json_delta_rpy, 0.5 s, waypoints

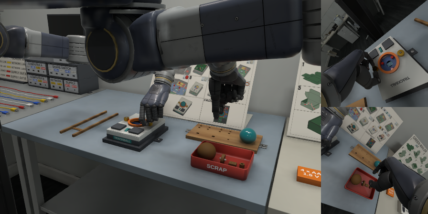R 370 -295 153, 0 0 -100, 100 0 0, 12, tips 15 28 124, 15 66 126, 6 44 74, -10 40 66, -21 39 59. L 424 -55 49, 1 0 -100, 100 0 1, 10, tips 18 -29 106, 18 -64 108, 6 -45 63, -10 -42 56, -22 -42 51. Base. Camera -270 -466 382, 83 45 -32, 48 -88 0

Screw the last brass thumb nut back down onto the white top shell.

{"right": {"position": {"x": -0.2, "y": 0.6, "z": -0.1}, "thumb": {"thumb_x": 0.1, "thumb_y": -0.4, "thumb_z": 0.0}, "index": {"index_x": -0.2, "index_y": -0.3, "index_z": -0.1}, "middle": {"middle_x": -0.5, "middle_y": -0.3, "middle_z": -0.5}, "ring": {"ring_x": -0.1, "ring_y": -0.1, "ring_z": -0.2}, "little": {"little_x": 0.3, "little_y": 0.0, "little_z": 0.0}}, "left": {"position": {"x": 2.9, "y": 1.0, "z": 2.2}, "rotation": {"roll": -0.3, "pitch": 0.6, "yaw": 62.5}, "thumb": {"thumb_x": -1.0, "thumb_y": 0.3, "thumb_z": 0.0}, "index": {"index_x": -1.0, "index_y": -1.3, "index_z": 0.0}, "middle": {"middle_x": 0.0, "middle_y": 1.1, "middle_z": 9.8}, "ring": {"ring_x": 0.0, "ring_y": 1.2, "ring_z": 5.7}, "little": {"little_x": 1.0, "little_y": 3.2, "little_z": 7.5}}, "base": {"forward": -0.2, "left": 0.0, "turn_left": 0.0}}
